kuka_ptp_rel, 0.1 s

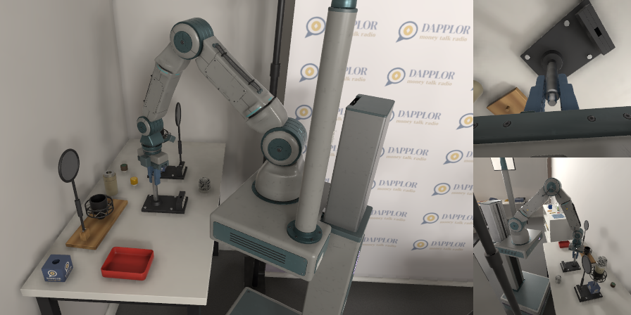R joints -10 43 -6 112 9 26 -88, 529 41 111, 0 0 -100, -100 10 0, 17. Torso joints 591. Base. Camera -245 837 786, 42 -78 -47, -87 -50 4

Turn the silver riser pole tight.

PTP_REL {A1 -1.74, A2 0.23, A3 -2.29, A4 0.04, A5 3.71, A6 0.38, A7 8.23}
GRIP(9.0)
